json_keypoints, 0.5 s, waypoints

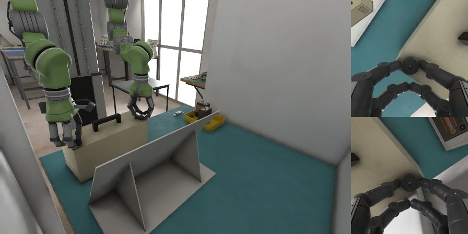R 519 -245 160, -1 0 -100, 81 -59 0, 24, tips 17 -19 147, 18 21 147, -18 8 143, -18 -6 142. L 503 47 161, 0 0 -100, -78 -63 0, 24, tips 21 21 147, 18 -20 147, -18 -7 142, -18 7 142. Base. Camera 1054 -349 494, -59 67 -45, 72 69 7
{"right": {"points": [519.8, -245.3, 279.9, 501.3, -232.3, 160.0, 537.0, -258.4, 159.8], "thumb": [17.4, -19.3, 146.8], "index": [18.4, 20.9, 146.6], "middle": [-18.4, 7.8, 142.7], "ring": [-18.4, -5.6, 142.1]}, "left": {"points": [502.1, 47.1, 280.8, 485.4, 33.0, 160.7, 519.8, 60.8, 160.8], "thumb": [20.6, 20.6, 147.2], "index": [18.4, -19.7, 146.5], "middle": [-18.4, -6.7, 142.4], "ring": [-18.4, 6.8, 142.2]}, "base": [0.0, 0.0, 0.000]}

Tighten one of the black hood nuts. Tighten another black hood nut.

{"right": {"points": [526.7, -245.2, 313.3, 498.2, -225.0, 193.5, 553.5, -265.5, 193.2], "thumb": [18.5, -33.7, 146.9], "index": [18.4, 35.8, 146.5], "middle": [-18.4, 29.6, 146.3], "ring": [-18.4, -29.4, 145.7]}, "left": {"points": [493.9, 63.3, 318.0, 470.7, 38.1, 197.9, 517.8, 88.4, 198.0], "thumb": [18.5, 35.2, 146.3], "index": [18.4, -34.2, 146.6], "middle": [-18.4, -29.4, 146.0], "ring": [-18.4, 29.6, 145.9]}, "base": [0.0, 0.1, 0.000]}
